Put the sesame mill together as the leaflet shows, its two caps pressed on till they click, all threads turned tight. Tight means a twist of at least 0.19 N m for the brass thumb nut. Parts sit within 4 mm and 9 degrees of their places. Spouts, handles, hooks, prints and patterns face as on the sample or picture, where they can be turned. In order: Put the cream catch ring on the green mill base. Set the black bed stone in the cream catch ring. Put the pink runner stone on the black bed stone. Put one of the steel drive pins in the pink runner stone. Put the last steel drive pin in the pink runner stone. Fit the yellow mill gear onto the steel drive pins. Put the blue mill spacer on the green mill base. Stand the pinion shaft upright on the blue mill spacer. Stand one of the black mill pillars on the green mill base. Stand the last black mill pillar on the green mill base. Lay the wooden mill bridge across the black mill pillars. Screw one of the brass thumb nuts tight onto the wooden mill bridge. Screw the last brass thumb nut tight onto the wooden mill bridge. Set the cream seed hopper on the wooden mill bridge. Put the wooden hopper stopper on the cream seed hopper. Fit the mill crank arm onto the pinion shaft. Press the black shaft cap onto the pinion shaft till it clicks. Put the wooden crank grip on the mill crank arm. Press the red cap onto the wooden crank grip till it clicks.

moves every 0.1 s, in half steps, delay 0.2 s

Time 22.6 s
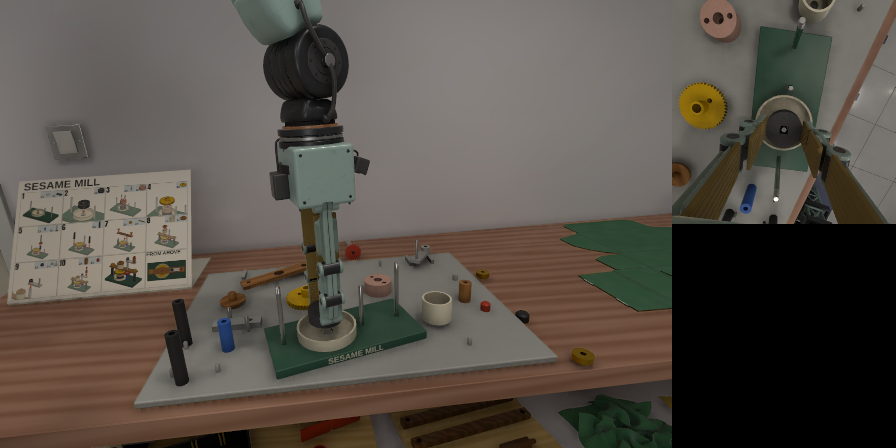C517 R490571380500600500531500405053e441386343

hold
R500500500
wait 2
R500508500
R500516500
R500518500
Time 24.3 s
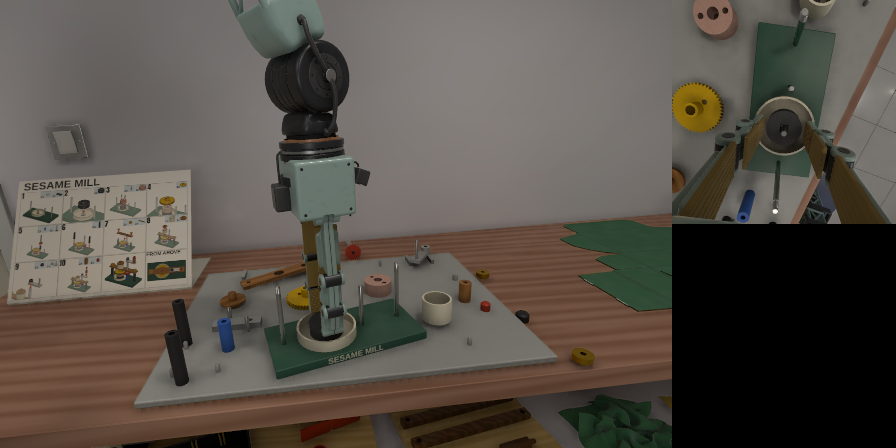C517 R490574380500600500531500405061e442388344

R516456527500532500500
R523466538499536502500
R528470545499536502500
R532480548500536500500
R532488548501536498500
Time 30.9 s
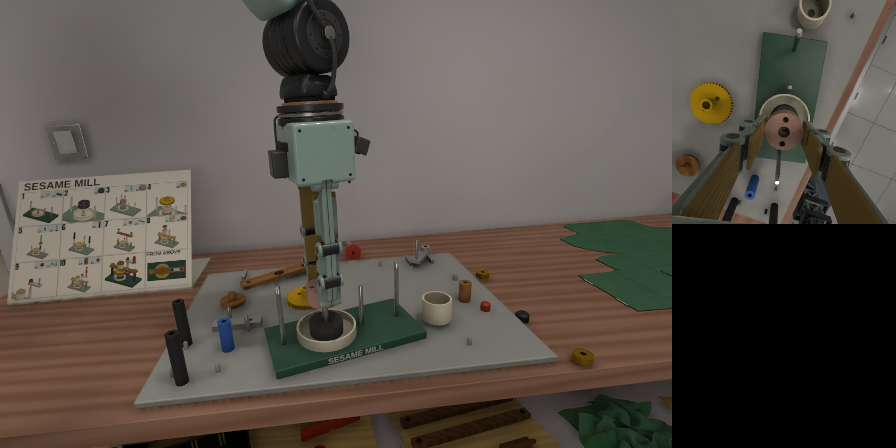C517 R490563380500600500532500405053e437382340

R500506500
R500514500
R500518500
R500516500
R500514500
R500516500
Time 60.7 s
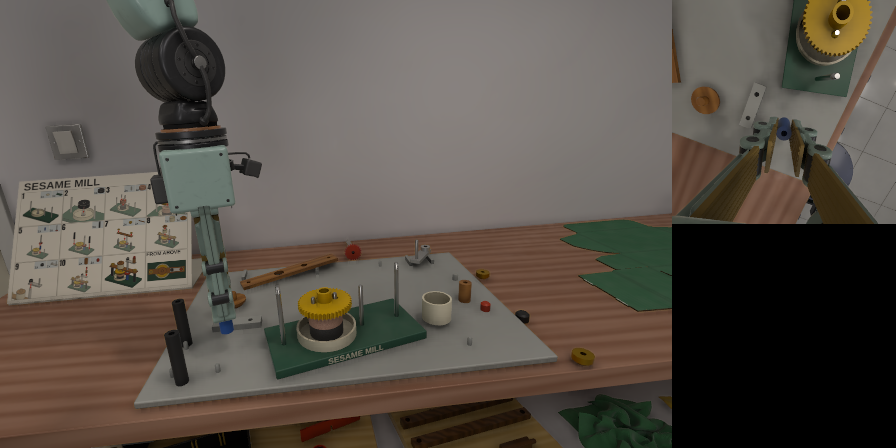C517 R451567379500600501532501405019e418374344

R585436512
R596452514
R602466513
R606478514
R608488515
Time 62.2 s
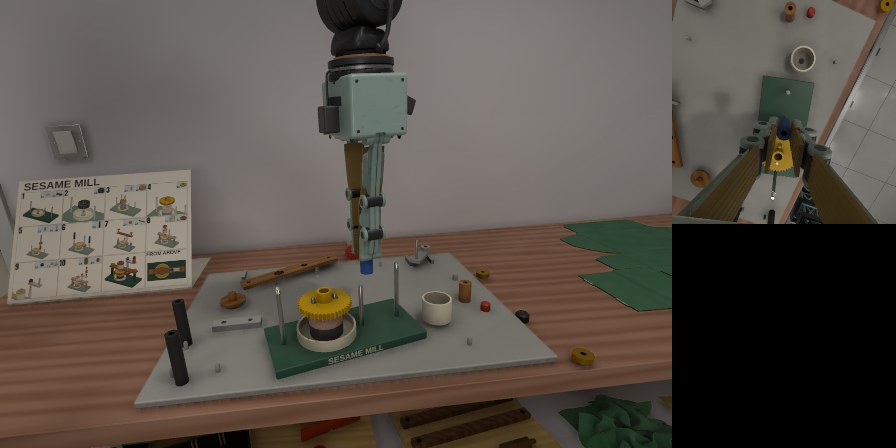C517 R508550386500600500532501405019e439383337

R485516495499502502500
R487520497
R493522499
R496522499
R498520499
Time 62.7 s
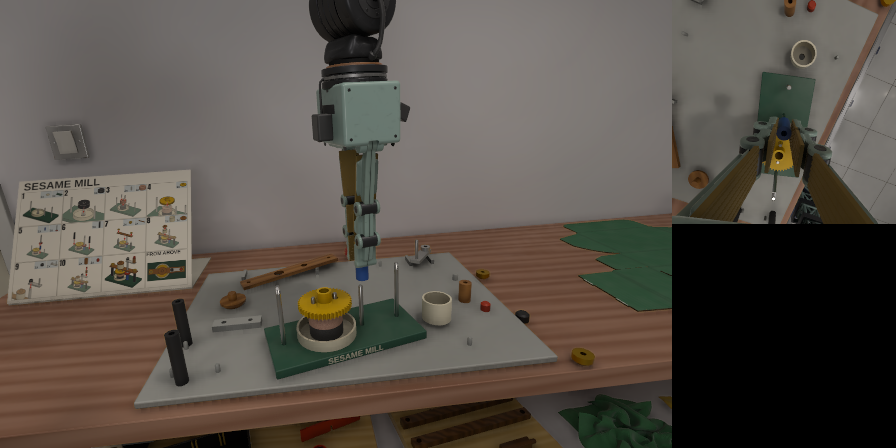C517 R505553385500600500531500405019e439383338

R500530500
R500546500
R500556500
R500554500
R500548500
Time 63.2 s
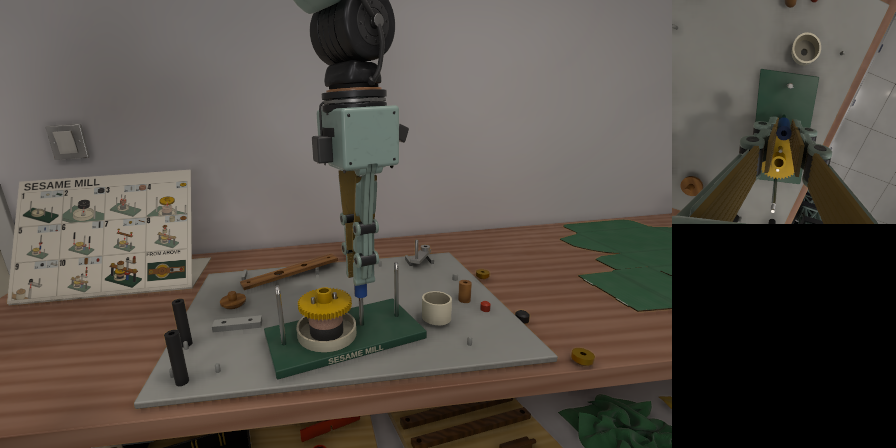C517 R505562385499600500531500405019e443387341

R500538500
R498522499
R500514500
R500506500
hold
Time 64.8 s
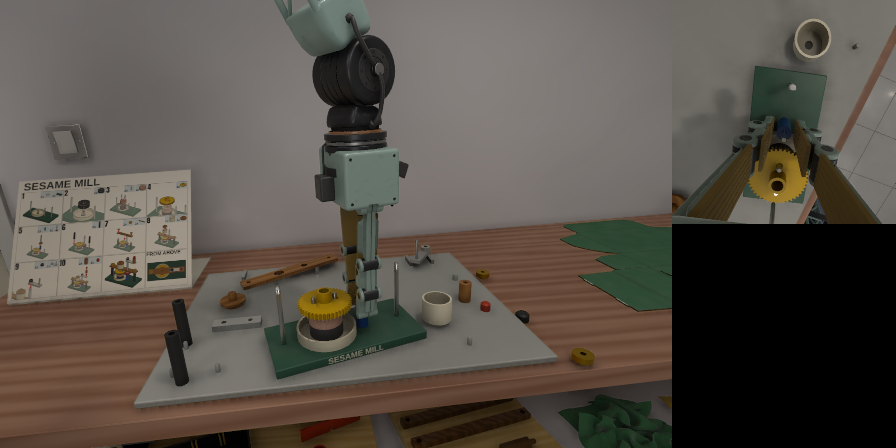C517 R505573385499600500531500405031e449393345

R501442508500506500500
R501450524500516500500
R500470547499528502504
R502484572500540500500
R500498592502548501500
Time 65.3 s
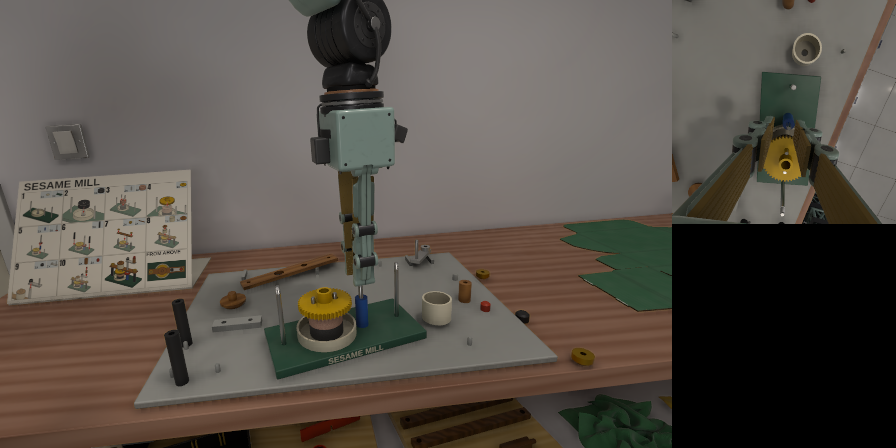C517 R505560389500600500523500403031e442387342

R499504599502550501500
R501510601503552500500
R498512601506554500500
R498514601506554500500
R501516601504552501500
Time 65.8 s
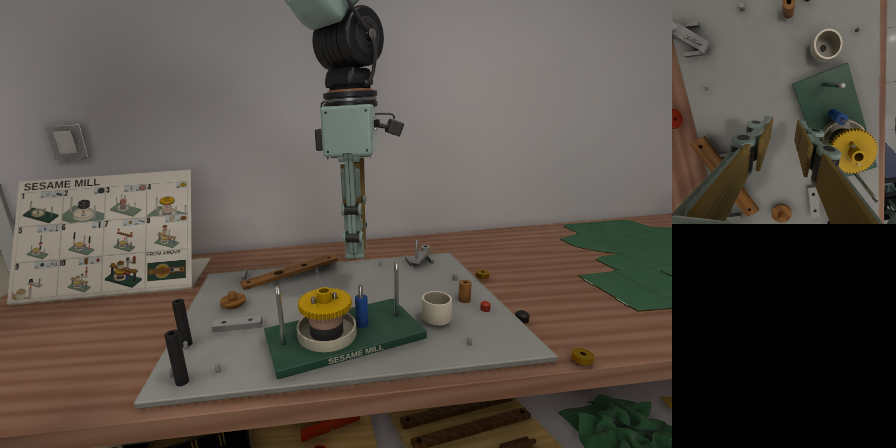C517 R505559414500600500477500403036e441393354

R501518601504552501500
R501520601506552500500
R499520599506552500500
R499522599506552500500
R499526599506552500500
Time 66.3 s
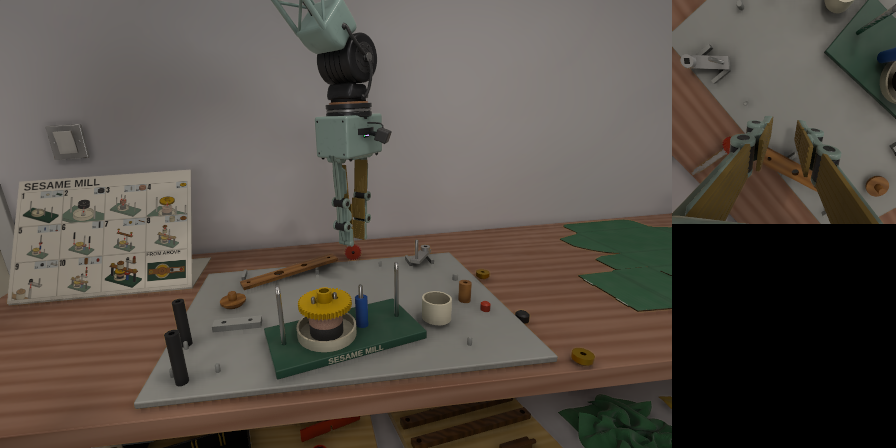C517 R505564441499600501432500426036e442405370

R499526599506552500500
R501526595506552500500
R501526588506548500500
R502526575506540500500
R502526559506532500500
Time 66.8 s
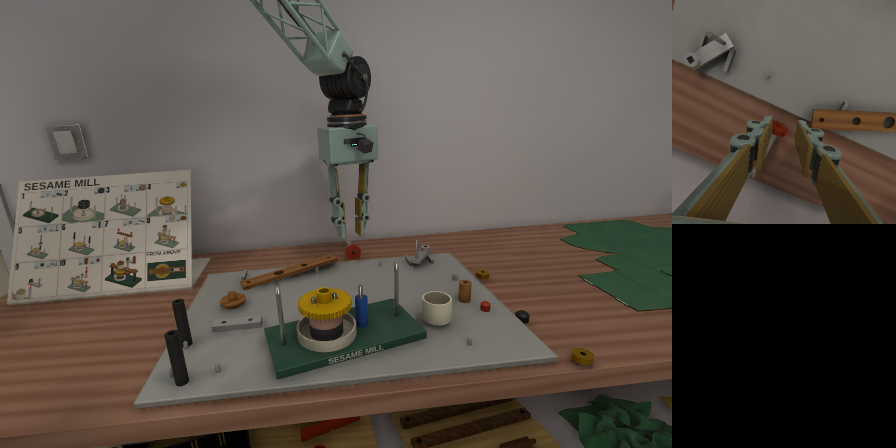C517 R505570467499600502405500468036e443421386

R502522541506524500500
R501516524506516500500
R501512511506508500500
hold
hold
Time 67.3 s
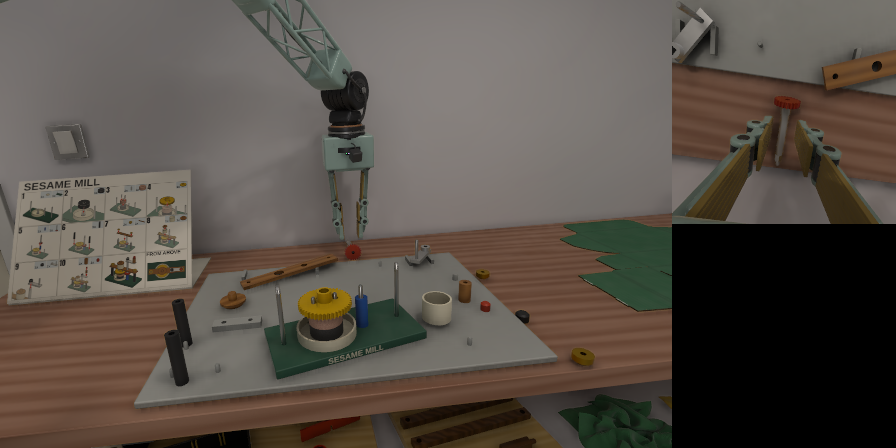C517 R505575480499600504400500492036e443433394

hold
R500500500500500500500
hold
hold
R500514503
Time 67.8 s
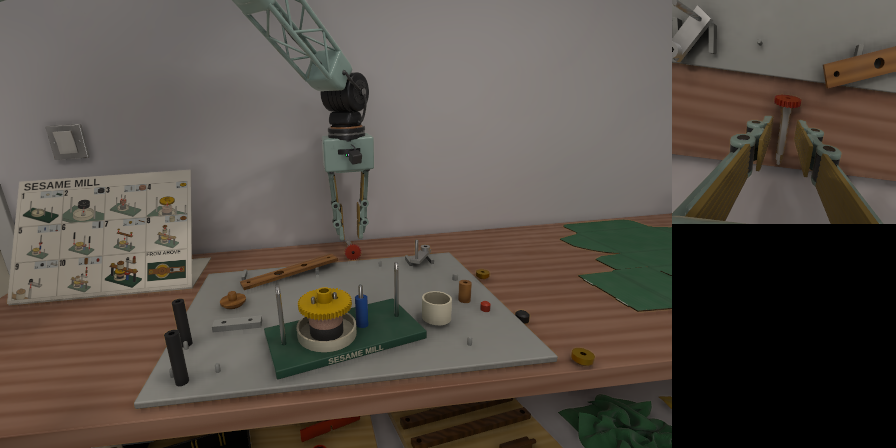C517 R505576480499600505400500493036e444432394

R499528504
R497538503
R499536502
R500532500
R500526500
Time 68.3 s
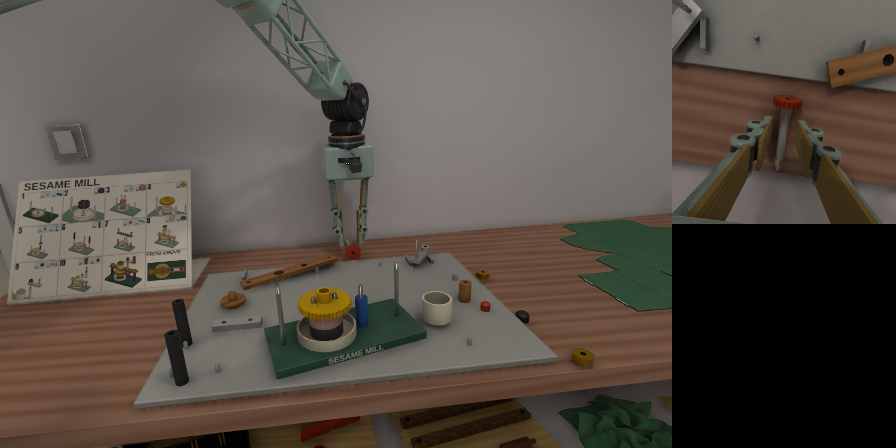C517 R505582480499600505400500493036e444436395

R500510500
hold
hold
R500500500500500500474
hold
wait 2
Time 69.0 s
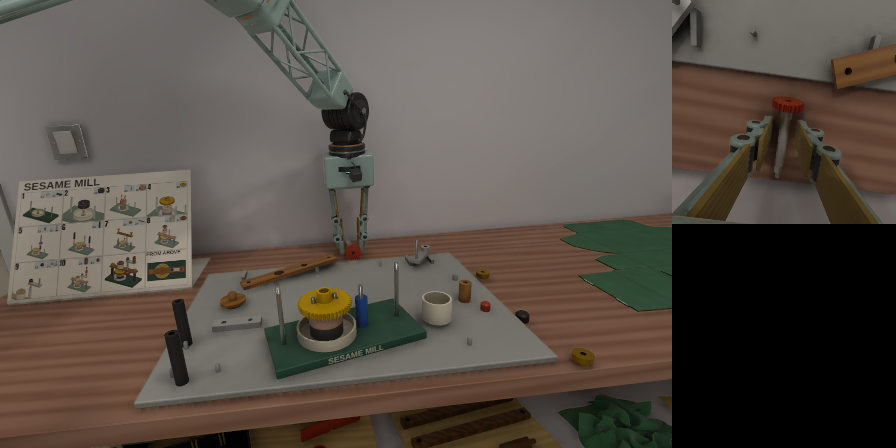C517 R505586481499600505400500493036e445438396

hold
hold
hold
R500500500500500500497
R500492500500500500497
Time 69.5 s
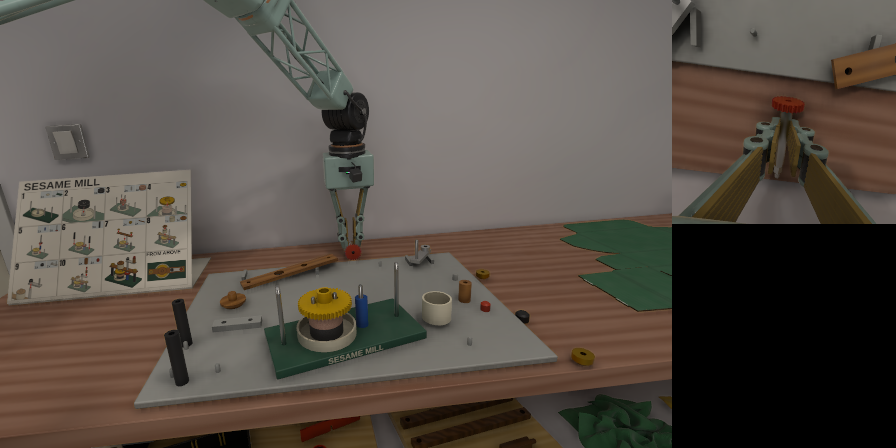C517 R505586481499600505400500493012e445439396

R500480500500500500497
R500464497504500498497
R501450496511500499497
R500440484520500501497
R499432470529502503497
R499434455534502503497
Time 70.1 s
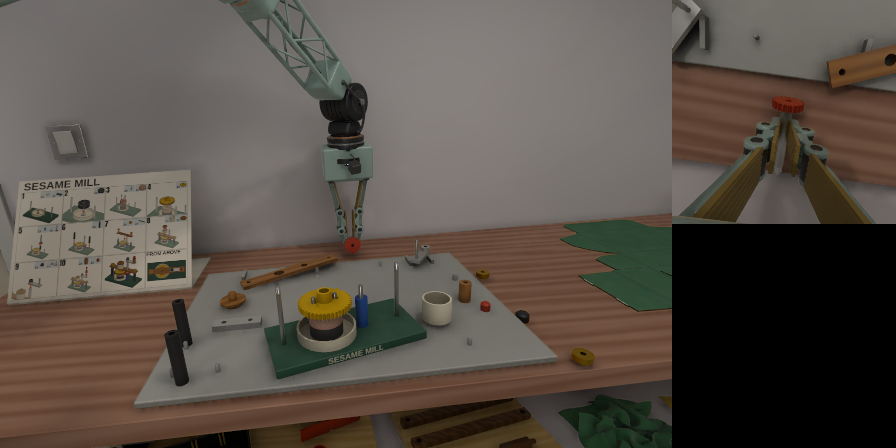C517 R505579480500600509400501492012e444432393

R500444445533502502497
R501456443530500502497
R501466446526500504497
R502472449523500504497
R500476453523500504497
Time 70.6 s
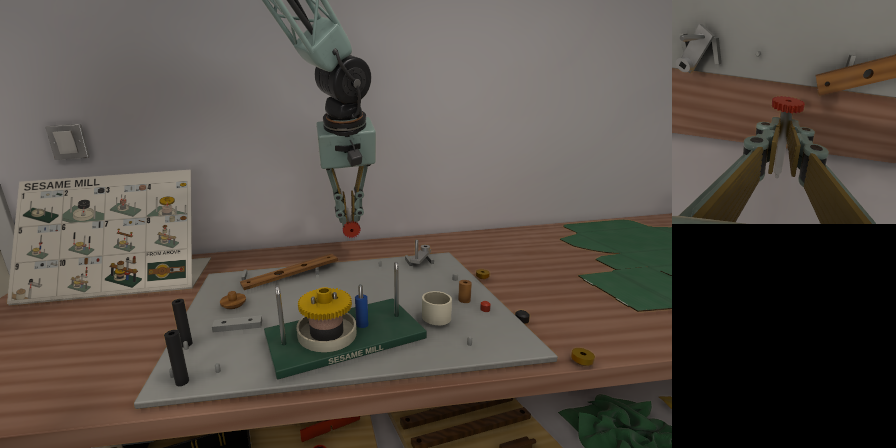C517 R504564469501593537400503494012e443408372

R500476453523500504497
R500480453520500504497
R500482453520500504497
R500482448523500504497
R501480440527500502497
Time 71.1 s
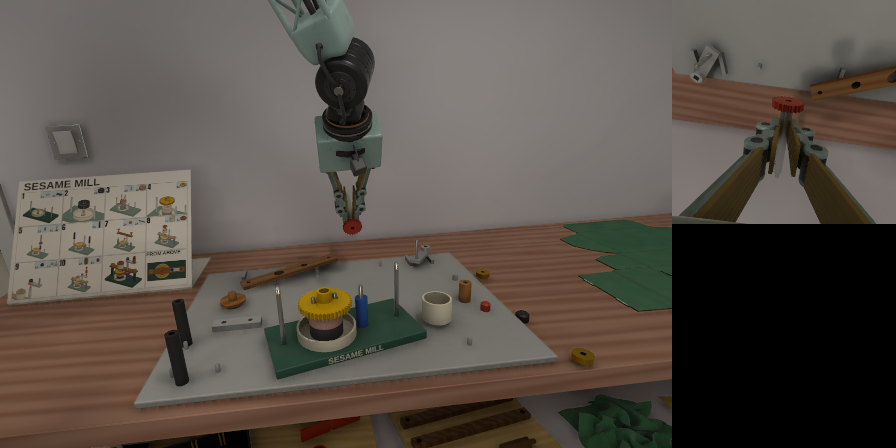C517 R504557455501583556400503496012e446398357

R500480435530500502497
R500482429531500503497
R501482422534498503497
R502484418537498503497
R502486418539498504506
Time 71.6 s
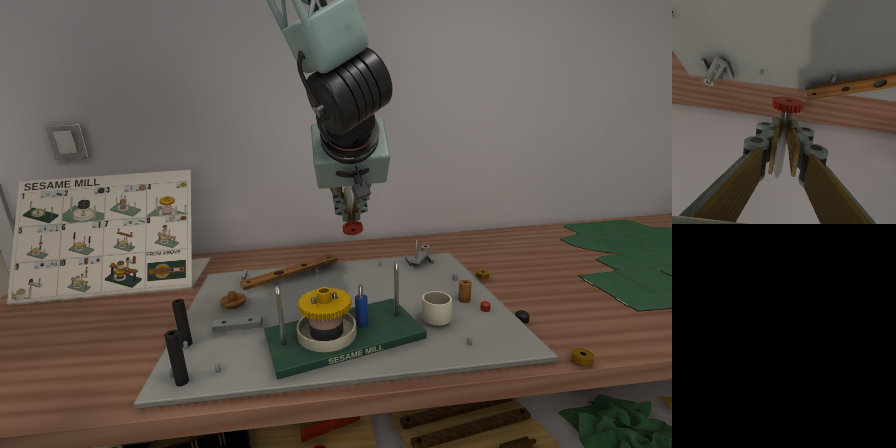C517 R504551439501565576400504499012e453395342

R500488416539498504500
R500490416539496504500
R499494418539496504500
R499500418540496505500
R499504415541496504500
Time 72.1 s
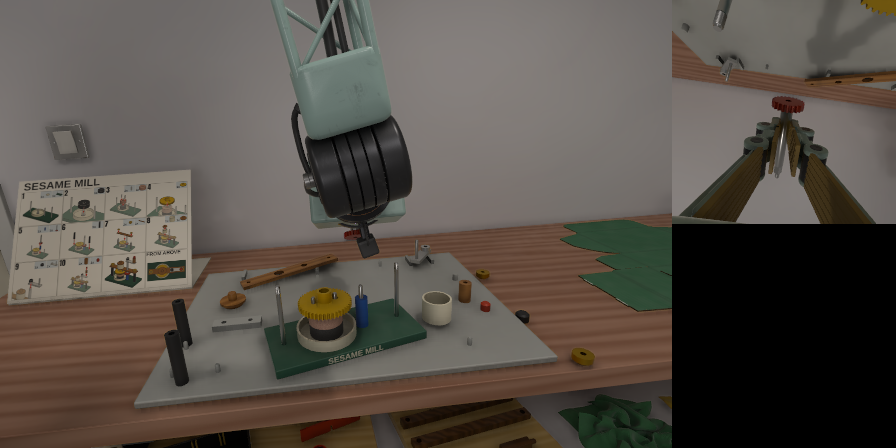C517 R505547416502537593400503501012e471403324

R500506416541496504500
R498514419540496502500
R498520425537496503500
R499524439534496503500
R498526456527496502500
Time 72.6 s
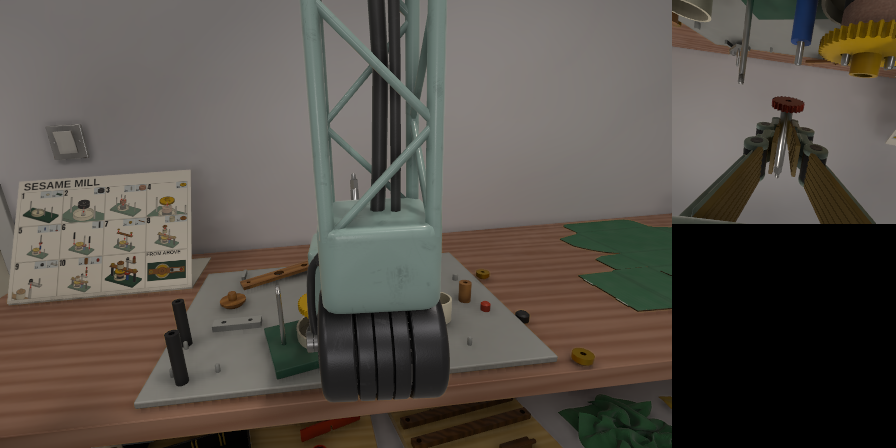C517 R505548393501504600400502501012e494427307

R498524475519498503500
R498516487512500502500
R498510496
hold
hold
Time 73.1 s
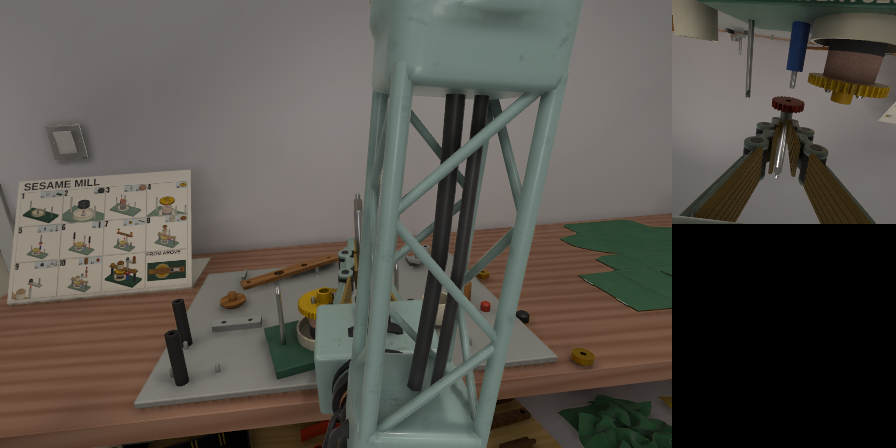C517 R505554382501483599400500501012e507450299

hold
hold
R498508499
R497516500
R498518499
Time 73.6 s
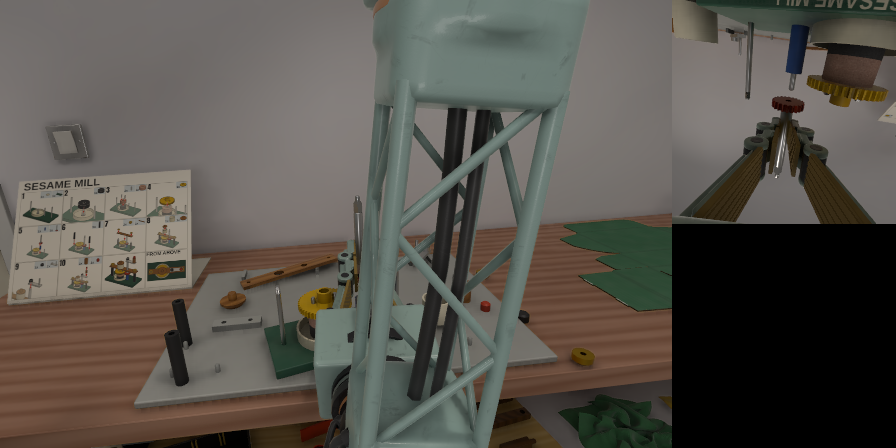C517 R505554382501483598400500501012e508451299

R500514500
R500512500
R499510502
R500506500
hold
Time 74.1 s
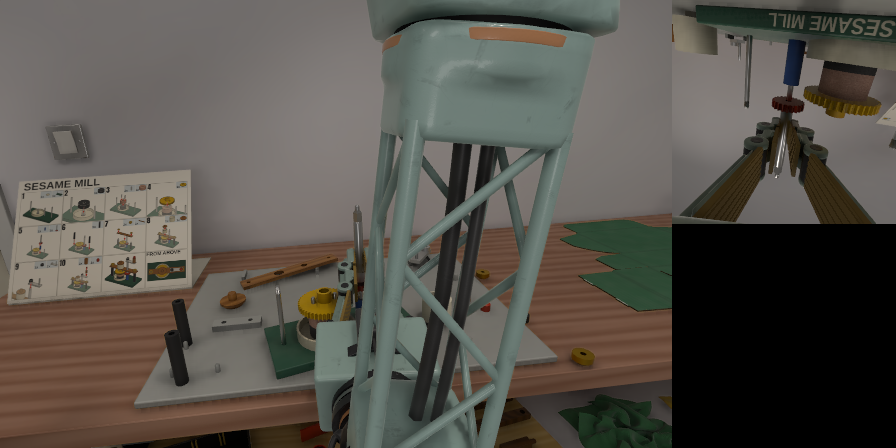C517 R505558382500482598400500500012e509455299

hold
hold
R500506500
R500514500
R500518500
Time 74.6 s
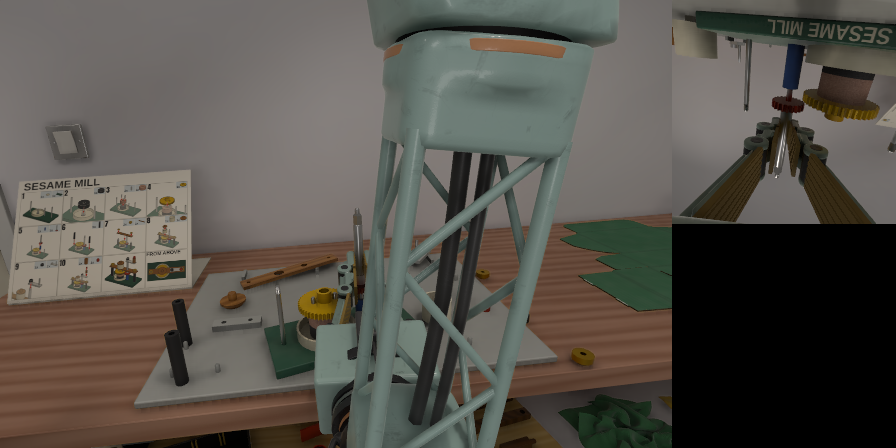C517 R505559382500483598400500500012e510456299

R500516500
R500512500
R500508500500500500513
R500504500
hold
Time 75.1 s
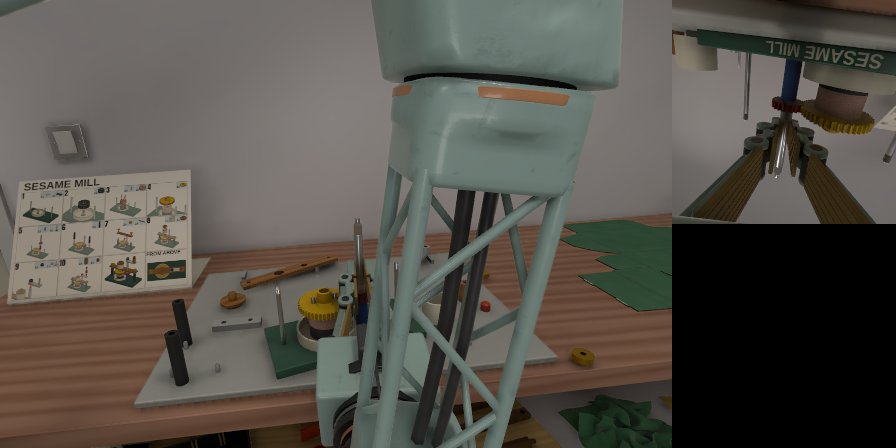C517 R505563382500482598400500500012e511460299

hold
R500500497
R500496487
R499490476
R500484463498500499500
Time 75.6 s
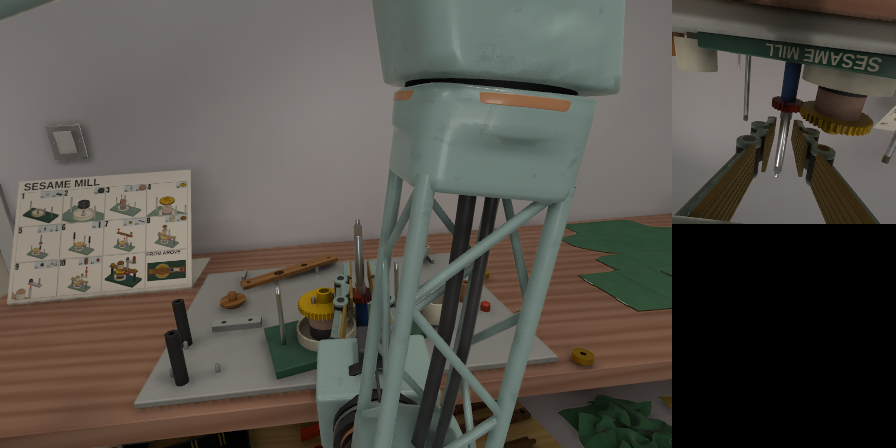C517 R505563381500482598400500500025e511460299

R498480459494500498515
R493476462485498493500
R486476473476498485500
R478478476470496483500
R468480478466496484500
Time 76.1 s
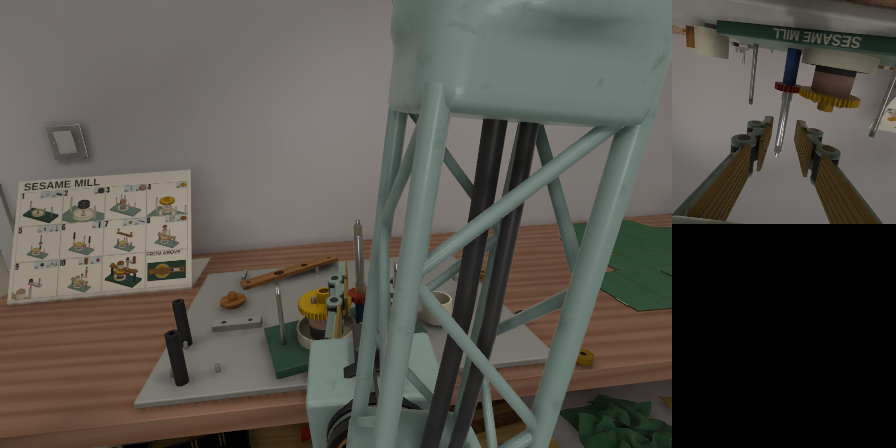C517 R504558372500490599400504501041e509452289

R465482483466494484500
R462484486466490484500
R461488488465488486500
R458488488465488486500
R458492491465488489500
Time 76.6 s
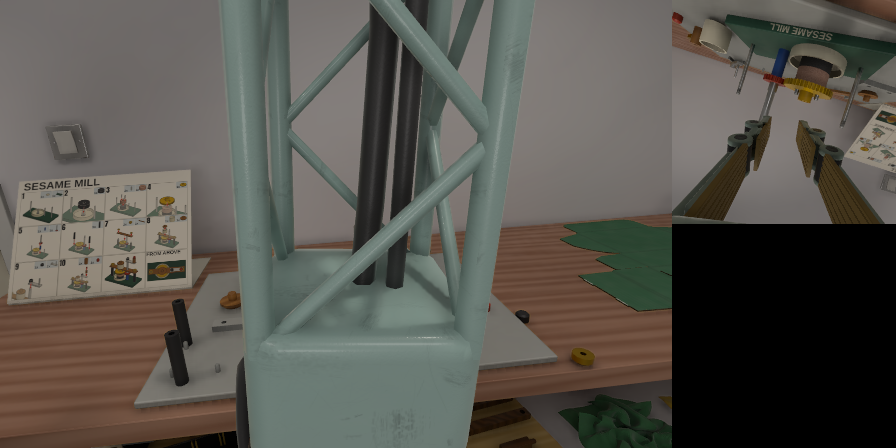C517 R495554367497519598402519494041e494422283

R460494492465486489500
R458494493465484489500
R457494495467482490500
R457496495467482490500
R457496495467482490500
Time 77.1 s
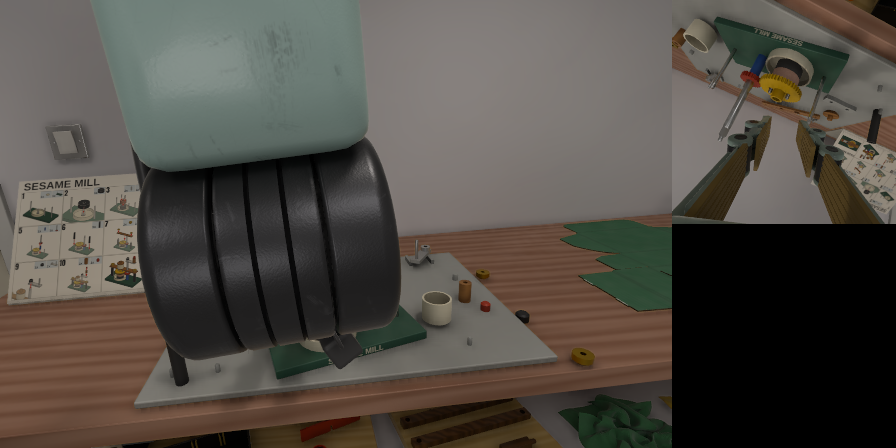C517 R483552364491548587406525476041e473397288

R454498495467482490500
R456500496468480491500
R456500496468480491500
R456500496468480491500
R453502497468480491500
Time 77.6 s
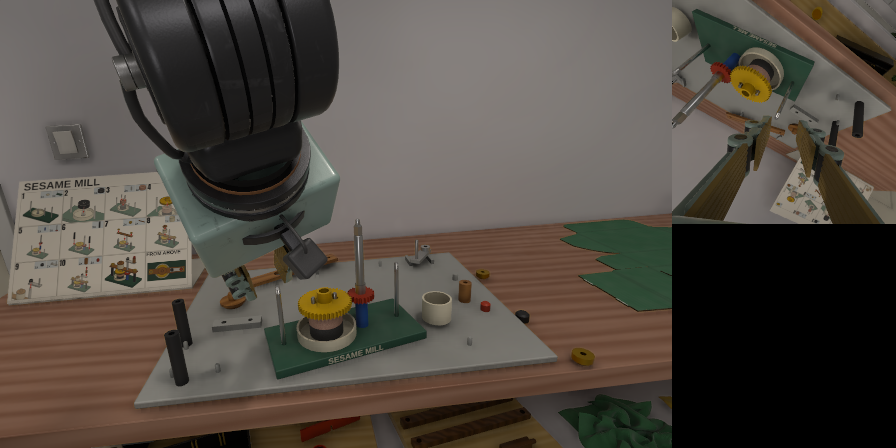C517 R471551362484571568414524454041e452379297

R453504497468478491500
R452504498469478490500
R450506500471478488500
R449508498471478488500
R449510498472478487500
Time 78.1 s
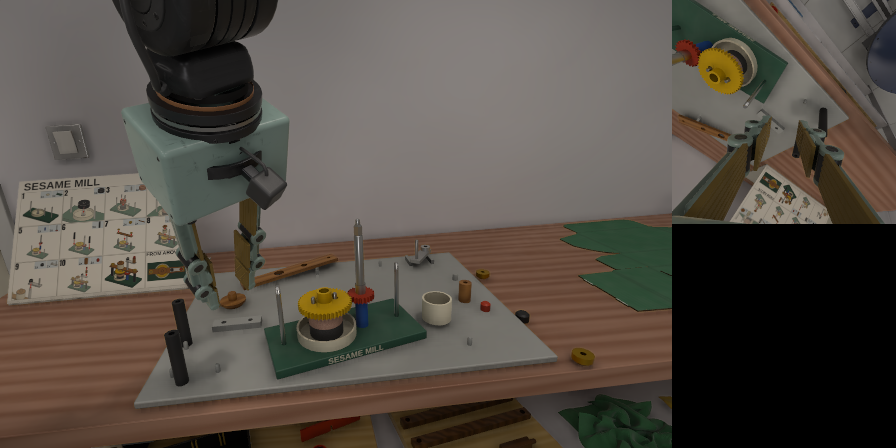C517 R458552361481589542427516434041e432369307

R452512498472478484500
R452514498473478482500
R455516501475478484500
R460516500479480485500
R470516501482486487500
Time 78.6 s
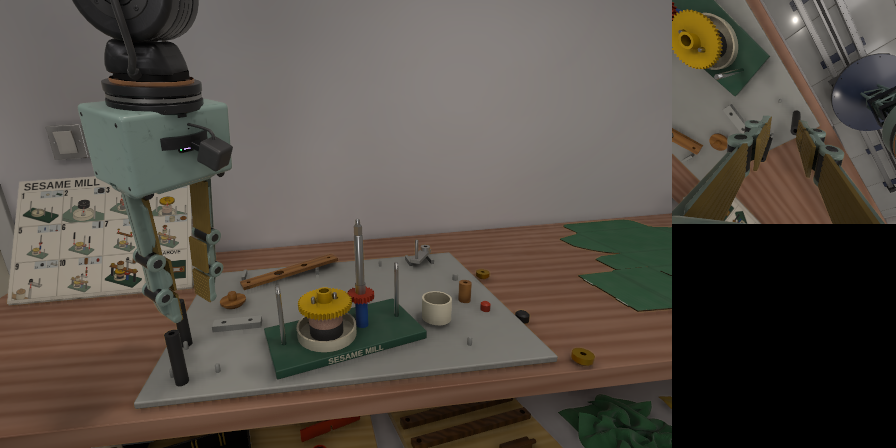C517 R445555361490598515444507417041e416364319

R477514499485488490500
R484510500491492492500
R489506501494494495500
hold
hold
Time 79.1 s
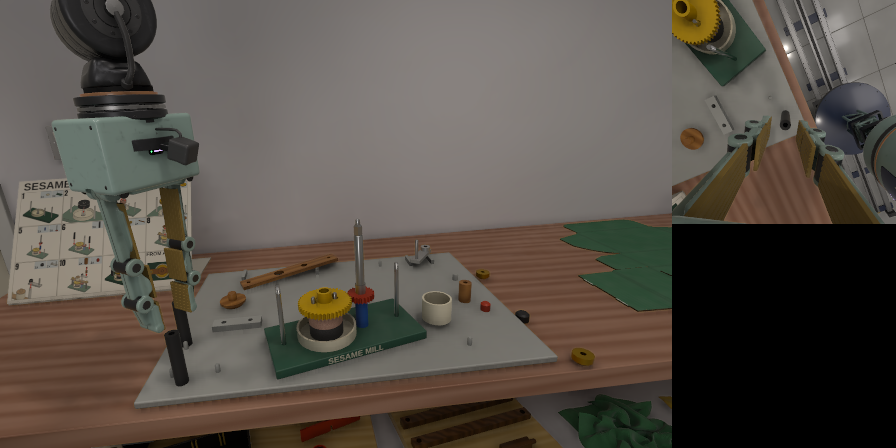C517 R438559361500600501454501411041e408364329

hold
hold
R500504500500496500500
R501508498500490500500
R501518498500484500500
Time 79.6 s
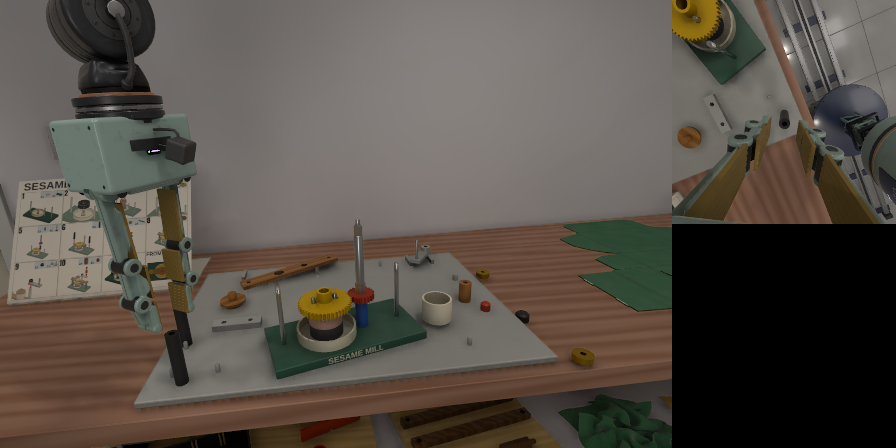C517 R438559361500600500456500410041e407364330

R500530497500482500500
R500544500500488500500
R500548500
R500538500
R500524500
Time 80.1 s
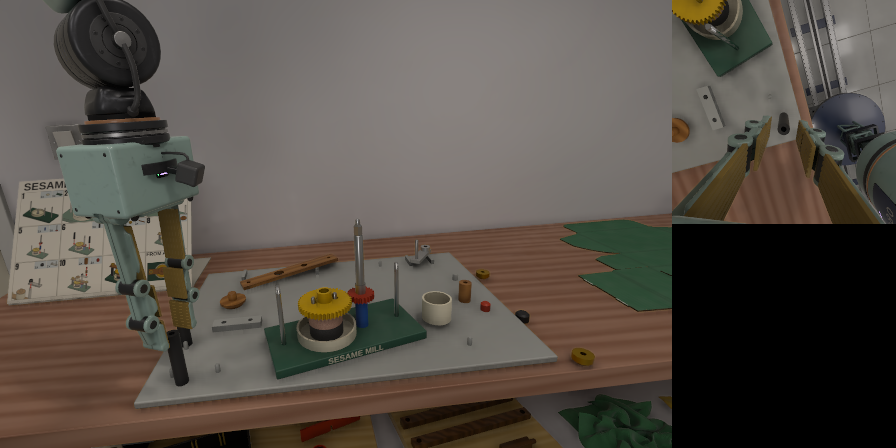C517 R438567361500600500467500406041e413368335

R500510500
hold
hold
R500500500500500500474
hold
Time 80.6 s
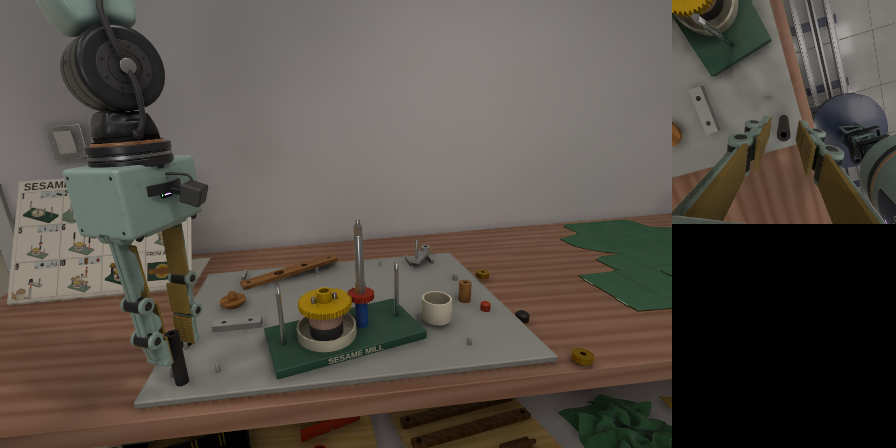C517 R438571361500600500467500406041e418372340

hold
hold
hold
hold
R500494500500500500497
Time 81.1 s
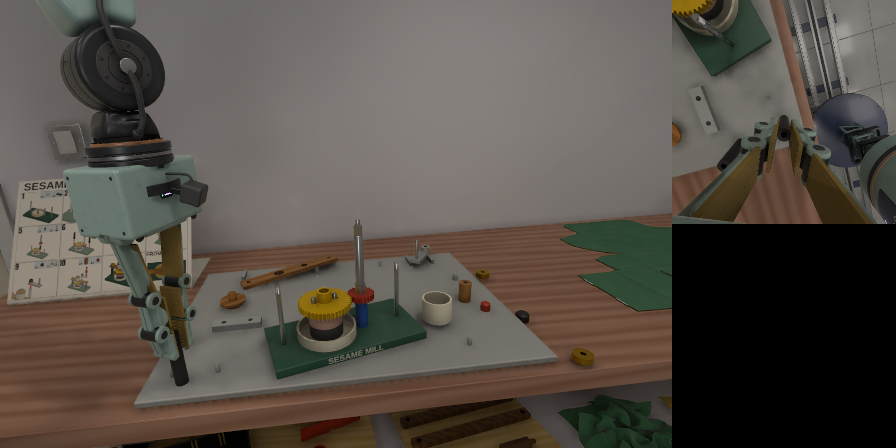C517 R438571361500600500467500406017e418372340

R500484500
R504466501500494500500
R513448506500486500500
R526438509500480500500
R544436516500474500500
R559438524500470500500
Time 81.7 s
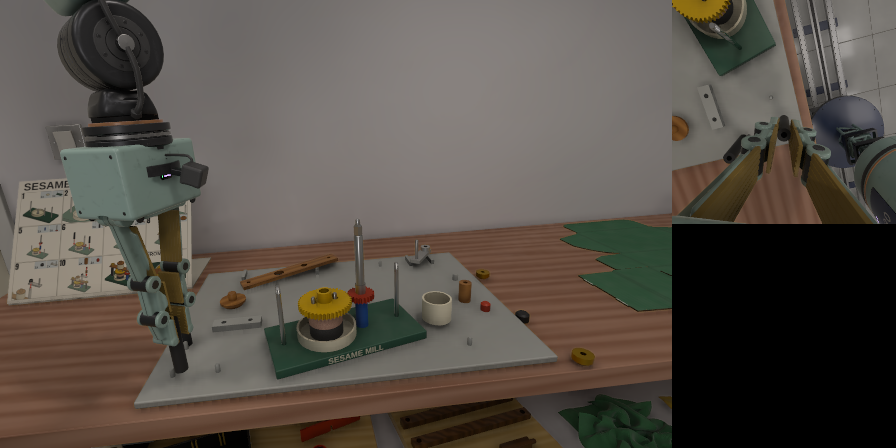C517 R439564361500600500472500404016e412368334

R565442526499468502500
R569446527498468499500
R570450528500468497500
R570454528500468497500
R573458528500468500500
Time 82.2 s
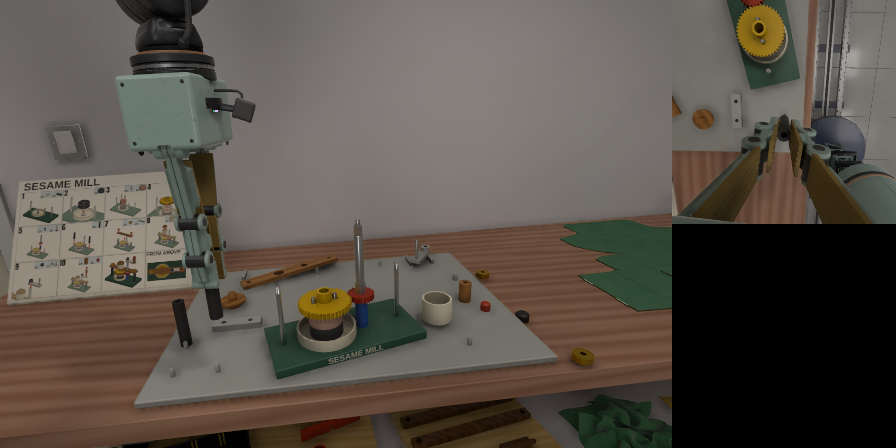C517 R454547367499600500499500400016e408363325

R568468529500472500500
R559478524500476497500
R543490518500482497500
R528500511501490498500
R513508506501494498500
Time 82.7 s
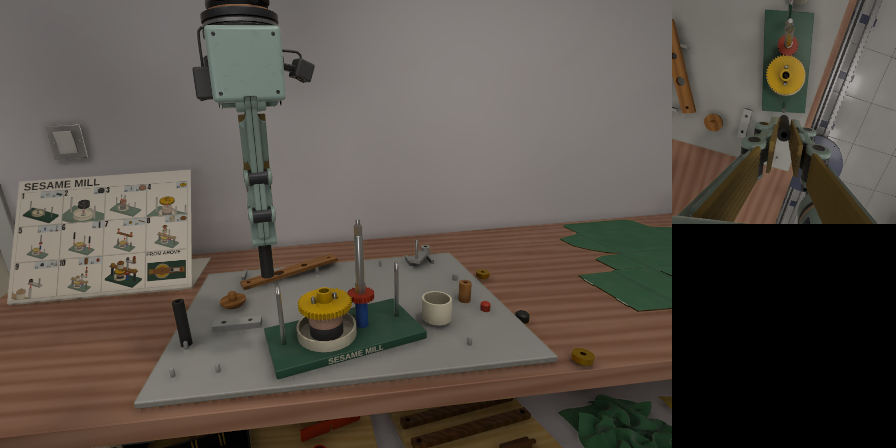C517 R472537374499600500526500404016e412365324

hold
hold
hold
R500500500500500497500
hold
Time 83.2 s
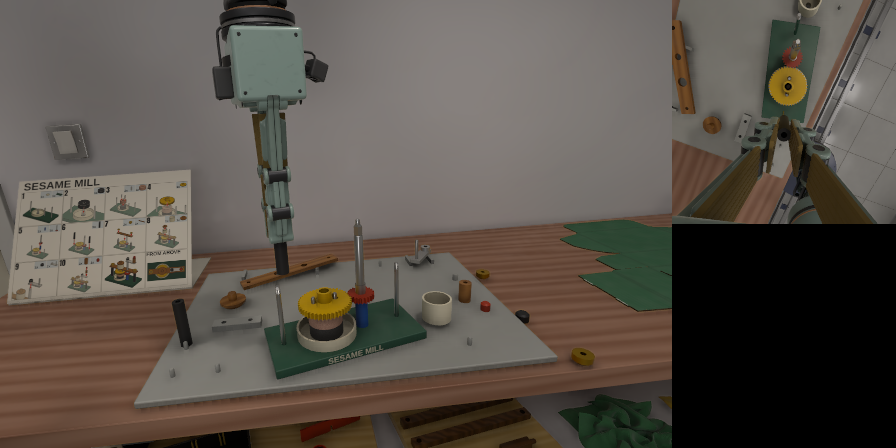C517 R476537376499600500532500405016e415366326

hold
R493508496
R487514494502502501500
R488520495
R493522496
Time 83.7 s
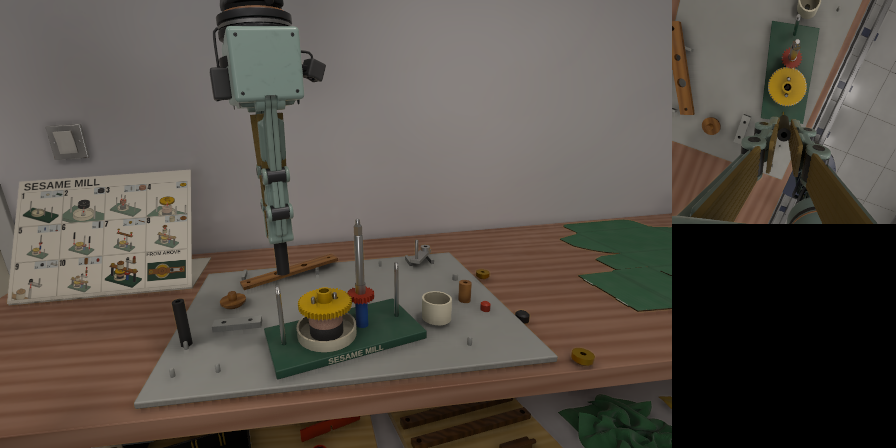C517 R475538375500600500532500405016e414366326

R497522500
R498520499
R500530500
R500544500
R502556501
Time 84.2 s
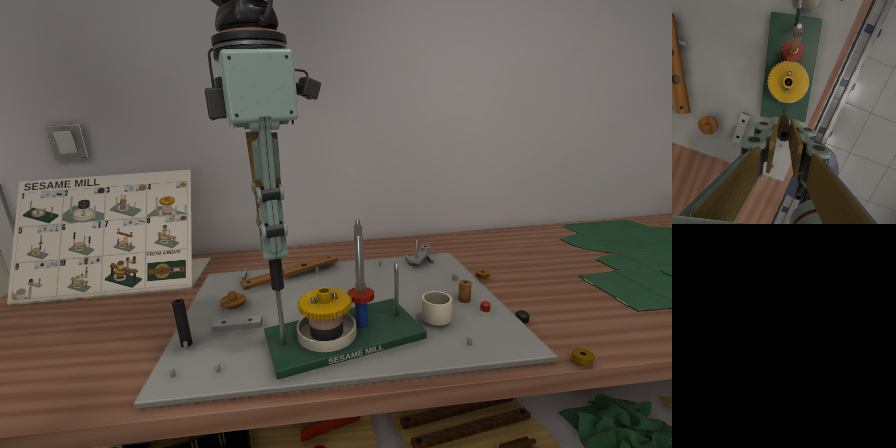C517 R474544375500600500531500405016e416367328

R500560500
R500560500
R500558500
R500548500
R502536501
